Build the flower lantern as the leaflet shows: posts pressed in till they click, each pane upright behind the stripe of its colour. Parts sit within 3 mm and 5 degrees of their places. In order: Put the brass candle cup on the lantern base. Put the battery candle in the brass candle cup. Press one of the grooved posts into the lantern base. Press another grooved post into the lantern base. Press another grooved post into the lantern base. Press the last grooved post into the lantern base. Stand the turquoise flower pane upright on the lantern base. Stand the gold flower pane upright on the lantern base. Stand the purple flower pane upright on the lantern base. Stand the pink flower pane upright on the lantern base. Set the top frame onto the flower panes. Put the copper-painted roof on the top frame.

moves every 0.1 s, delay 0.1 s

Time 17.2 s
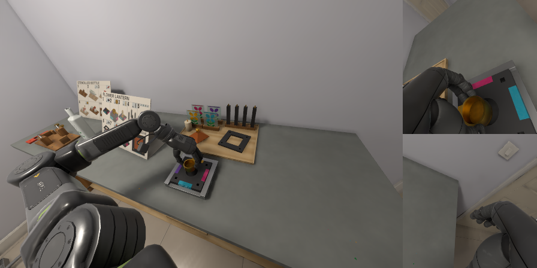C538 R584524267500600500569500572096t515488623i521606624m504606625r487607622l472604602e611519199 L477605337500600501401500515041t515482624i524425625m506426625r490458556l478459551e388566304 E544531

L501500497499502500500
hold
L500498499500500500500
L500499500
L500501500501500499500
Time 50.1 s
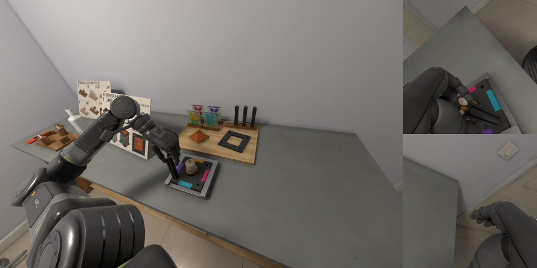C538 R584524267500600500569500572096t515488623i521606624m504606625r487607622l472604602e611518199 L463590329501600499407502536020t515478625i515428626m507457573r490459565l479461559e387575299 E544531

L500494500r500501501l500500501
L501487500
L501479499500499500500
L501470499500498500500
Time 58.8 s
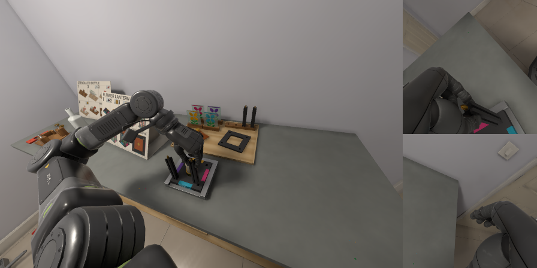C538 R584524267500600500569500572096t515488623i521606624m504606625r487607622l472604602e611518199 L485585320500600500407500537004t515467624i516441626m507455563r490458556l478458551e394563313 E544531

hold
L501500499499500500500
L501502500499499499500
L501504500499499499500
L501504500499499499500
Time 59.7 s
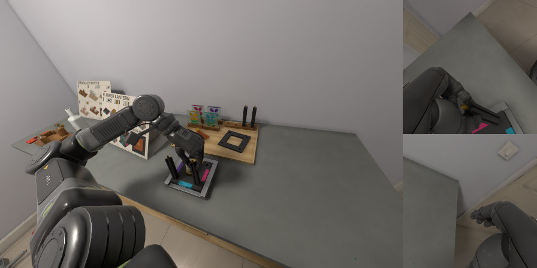C538 R584524267500600500569500572096t515488623i521606624m504606625r487607622l472604602e611518199 L486588320501600498407502536004t515467624i516441626m507455563r490458556l478458551e393564312 E544531

L500503499
L500501499
hold
hold
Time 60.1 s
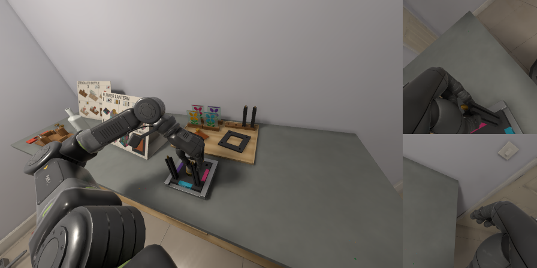C538 R584524267500600500569500572096t515488623i521606624m504606625r487607622l472604602e611518199 L485590320501600498407502536004t515467624i516441626m507455563r490458556l478458551e393564312 E544531

hold
hold
L501498499
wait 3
L500501499
L500503499
L500505499
L500507499
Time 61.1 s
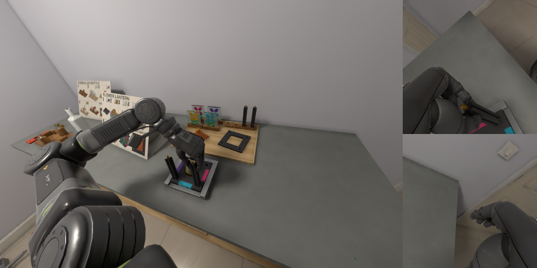C538 R584524267500600500569500572096t515488623i521606624m504606625r487607622l472604602e611518199 L486590320501600498407502536004t515467624i516441626m507455563r490458556l478458551e393564312 E544531

L500509499t503481494i504521492r500499500
L500510499
L500509499
hold
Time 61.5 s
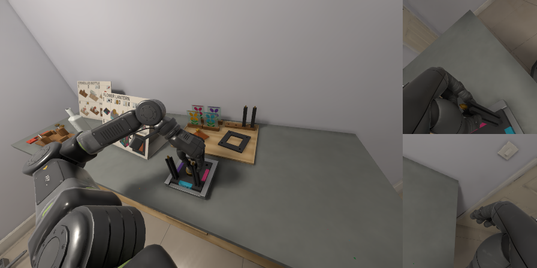C538 R584524267500600500569500572096t515488623i521606624m504606625r487607622l472604602e611518200 L486592321502600499407502536004t517468624i518442626m507455563r490457556l478458551e393564312 E544531

L499500497
L499495497
L500494498
hold
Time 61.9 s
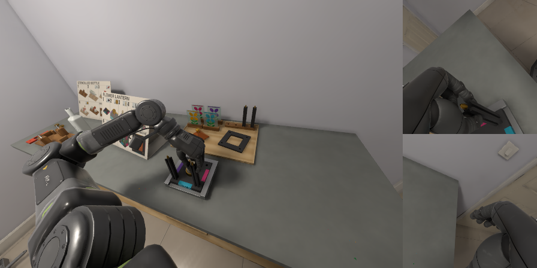C538 R584524267500600500569500572096t515488623i521606624m504606625r487607622l472604602e611518199 L486591320501600498407502536005t517468625i519442626m507455563r490457556l478458551e393564311 E544531

Lt500479492
hold
hold
L500498498
hold
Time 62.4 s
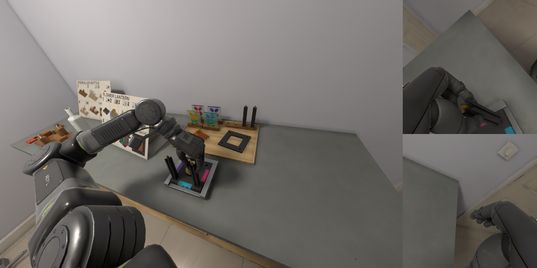C538 R584524267500600500569500572096t515488623i521606624m504606625r487607622l472604602e611518199 L486591320501600498407502536005t517469625i519442626m507455563r490457556l478458551e393564311 E544531

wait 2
Lt501487496i500513495
L501496498t500498499i500502499
L501496498500500500500t500501500i500499500
Lt500501500i500498500
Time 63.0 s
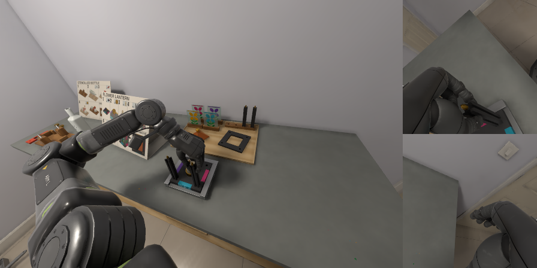C538 R584524267500600500569500572096t515488623i521606624m504606625r487607622l472604602e611518199 L486591320501600498407502536007t517470625i519442626m507455563r490457556l478458551e393564311 E544531

L500498499t500501500i500498500
Lt500501500i500497500
Lt500506500i500492500m500501503r500501502l500501502
Lt499509500i498489500m500501507r500503504l500501503
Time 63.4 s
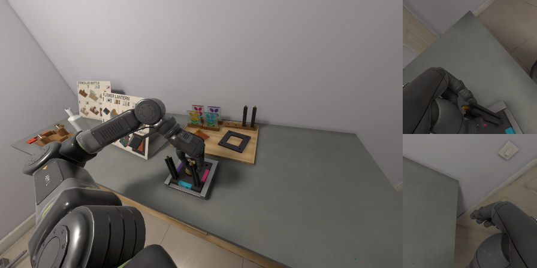C538 R584524267500600500569500572096t515488623i521606624m504606625r487607622l472604602e611518199 L486590320501600498407502536010t517472625i519439626m507455563r490457556l478458551e393564311 E544531

L500499499t498506500i497491500m500502507r500502506l501502506
Lt499501499m499500506r500500504l500500504
Li498499499m499500504r500500503l500500502
Lm500499503r500500502l500500502
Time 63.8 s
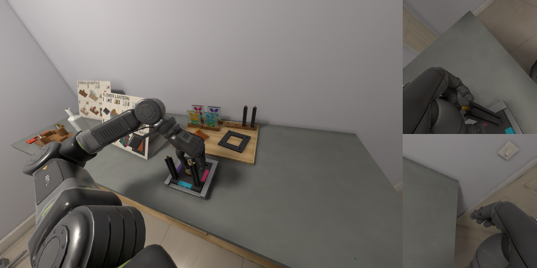C538 R584524267500600500569500572096t515488623i521606624m504606625r487607622l472604602e611518199 L486590320501600498407502536021t516479625i516429626m507457571r490459562l478460556e393564311 E544531

Lt499500500m500500502r500500502
Lr500500502
L500498499r500500502l500500502
L500497499
L501493499l501500501
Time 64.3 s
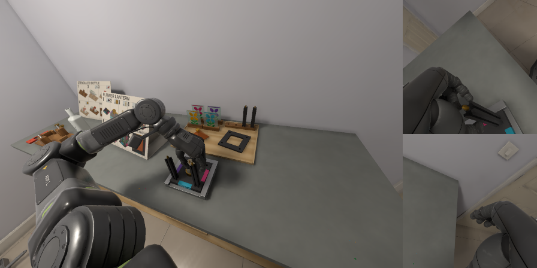C538 R584524267500600500569500572096t515488623i521606624m504606625r487607622l472604602e611518199 L486590320501600498407502536020t515478624i515429625m506457574r490459565l478460558e393564311 E544531

L501485499l501501501
L501476500500499500500
L503471503500498500500
L509472511500494500500
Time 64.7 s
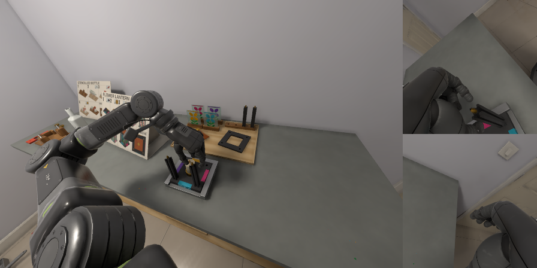C538 R584524267500600500569500572096t515488623i521606624m504606625r487607622l472604602e611518199 L486583320502600498406502535020t515478624i515429625m506457574r490459566l479461560e394563313 E544531

L520479526500486501500
L530486540500479501500
L537491549500475500500
L539494553501474500500
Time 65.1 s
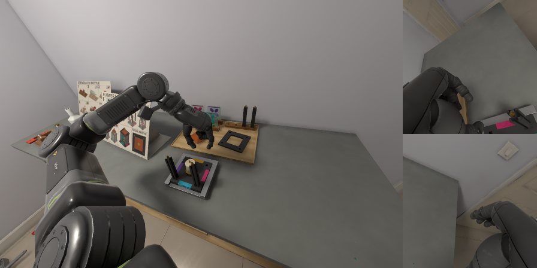C538 R584524267500600500569500572096t515488623i521606624m504606625r487607622l472604602e611518199 L495576333501600498401501514020t515478624i515429625m506457574r490459566l479461560e400557320 E544531

L540496554501473500500
L540497555501473500500e535479522
L540497555501473500500e538478521
L540497555502472500500e541479520
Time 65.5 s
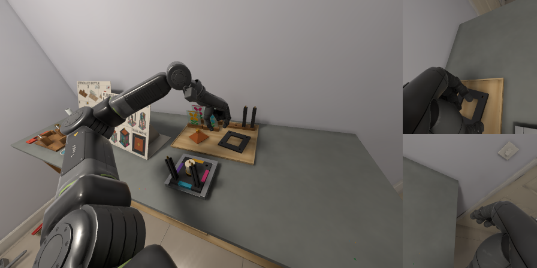C538 R584524268500600500569500572096t515488623i521606624m504606625r487607622l472604602e611519199 L511575356501600498403500476020t515478624i515429625m506457574r490459566l479461560e413549331 E544531

L540499554502472501500e544481518
L539498553502473500500e548481516
L538499552502474500500e551485514
L536500551502475500500e554487511
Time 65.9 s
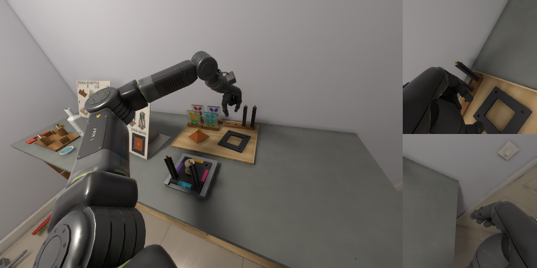C538 R584524267500600500569500572096t515488623i521606624m504606625r487607622l472604602e610518199 L527574378501600498419500441020t515478624i515429625m506457574r490459566l479461560e431540338 E544531

L535501549502476501500e559488508
L535502548502476501500e562492504
L533504546502477500500e566497501
L529507540501479500500
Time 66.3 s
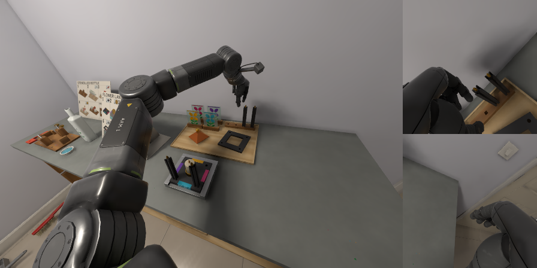C538 R584524267500600500569500572096t515488623i521606624m504606625r487607622l472604602e610518199 L540574397500600499440499420020t515478624i515429625m506457574r490459566l479461560e455535342 E544531

L520508529502484500500
L511508517502489500500
L504504508
hold
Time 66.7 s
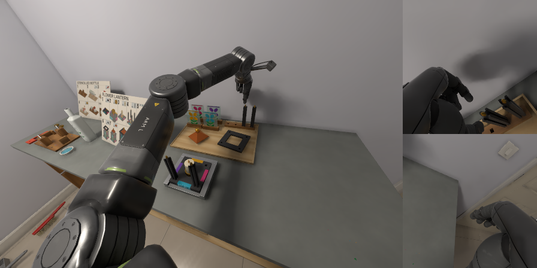C538 R584524267500600500569500572096t515488623i521606624m504606625r487607622l472604602e610518199 L548578409500600499461499408020t515478624i515429625m506457574r490459566l479461560e475537340 E544531

hold
hold
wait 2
L499499498
L498499499
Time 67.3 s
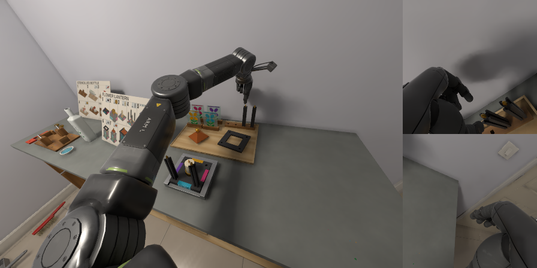C538 R584524267500600500569500572096t515488623i521606624m504606625r487607622l472604602e610518199 L549578410500600500462500408020t515478624i515429625m506457574r490459566l479461560e476537340 E544531

hold
hold
hold
L500506498
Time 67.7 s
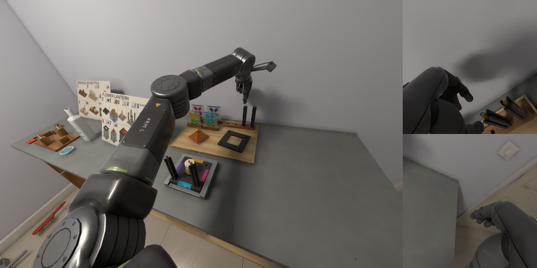C538 R584524267500600500569500572096t515488623i521606624m504606625r487607622l472604602e610518199 L549578410500600500462500408020t515478624i515429625m506457574r490459566l479461560e476537340 E544531

L500515497500499500500
L499523497
L499526497
L499525498
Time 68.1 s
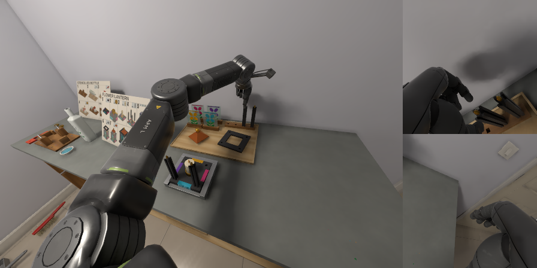C538 R584524267500600500569500572096t515488623i521606624m504606625r487607622l472604602e610518199 L549586410500600500463500407020t515478624i515429625m506457574r490459566l479461560e475539341 E544531

L500519498
L500510499
hold
hold
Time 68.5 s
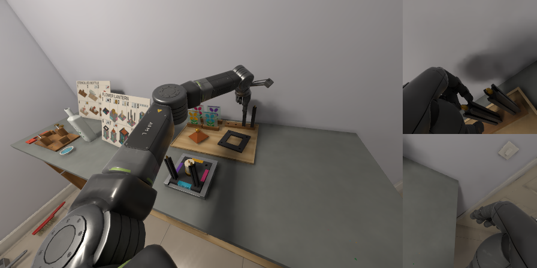C538 R584524267500600500569500572096t515488623i521606624m504606625r487607622l472604602e610518199 L549593410500600500463500407020t515478624i515429625m506457574r490459566l479461560e474543342 E544531

hold
Lt500495500i499503500
hold
Li500504500
Lt500496500i500504500
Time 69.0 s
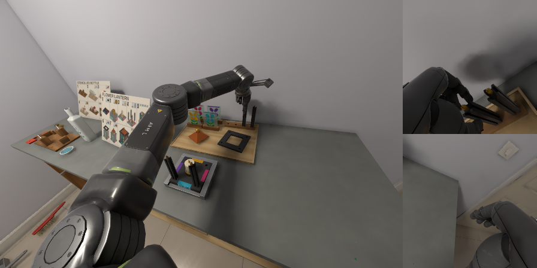C538 R584524267500600500569500572096t515488623i521606624m504606625r487607622l472604602e610518199 L549593410500600500463500407015t515474624i515431625m506457574r490459566l479461560e474543342 E544531

Lt500496500i500504500
Li500504500
Lt500496500i500504500
Li500504500
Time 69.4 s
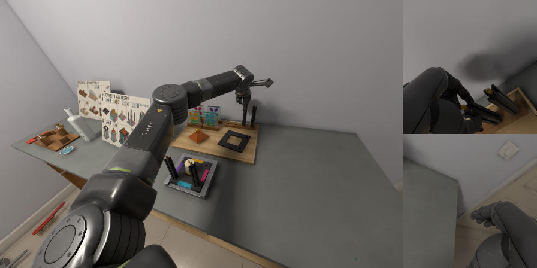C538 R584524267500600500569500572096t515488623i521606624m504606625r487607622l472604602e610518199 L549593410500600500463500407009t515470624i515435625m506457574r490459566l479461560e474543342 E544531

Lt500496500i500504500
Lt500496500i501505500
Lt500497499i500503499
Lt501490497i502510497m500500498r500500498l500499498
Lt502483494i503517494m500500497r500500497l501500497
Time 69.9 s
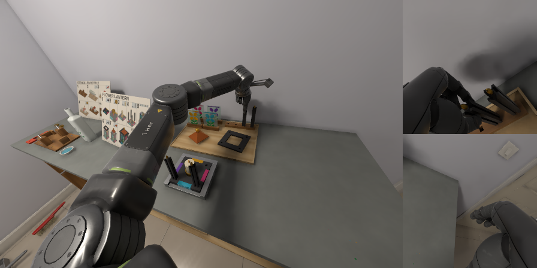C538 R584524267500600500569500572096t515488623i521606624m504606625r487607622l472604602e610518199 L549593410500600500463500407005t515468625i515438626m506457574r490459566l479461560e474543342 E544531

Lt502481493i503518493m500500497l501500497
Lt502480493i503519493m500500497r500500497l501500497
Lm500500497r500500497
L500493499m500500497l500500498e503495498
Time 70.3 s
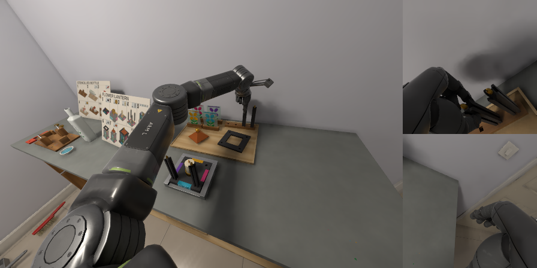C538 R584524267500600500569500572096t515488623i521606624m504606625r487607622l472604602e610518199 L549593410500600500463500407003t515466624i516439625m506457571r490459562l479461556e474543342 E544531

L500483499m500500497r500500497l500500498
L498473497
L495468494t502481493m500500497r500499497l500499498
L484471487
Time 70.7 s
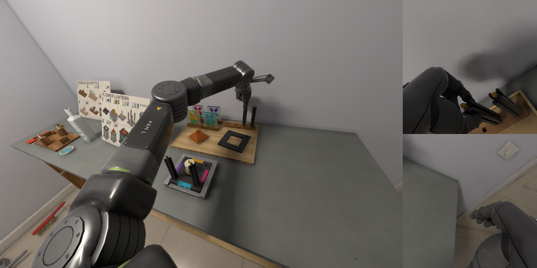C538 R584524267500600500569500572096t515488623i521606624m504606625r487607622l472604602e610518199 L549587410500600500463500407003t515466624i517439625m506456567r491460559l479461554e474540341 E544531

L469479476m500500497l500499498
Re500501502 L454487466m500499498r499499499e438488501
L446491459e432493497
L444494457e432500492
